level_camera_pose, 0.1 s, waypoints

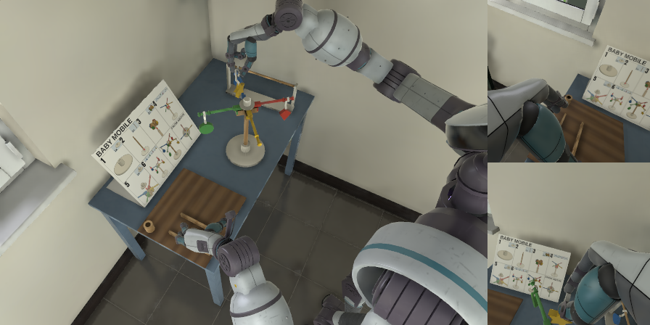R -9 802 898, -18 94 -28, -84 0 54, 8, tips 21 36 153, 24 73 155, 9 54 85. L -106 1030 435, 5 72 69, 97 -19 12, 119, tips 21 14 152, 30 -130 154, 6 -130 154. Base. Camera 1251, 1 84 55, 100 -2 0
R498701474482594472416500554008t500500500i500500500m500500500 L473757359505572569597481512119t500500500i500500500m500500500 B500500500

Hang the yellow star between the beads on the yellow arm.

R497707453494594466402500519000t500504499i501495499 L474757359
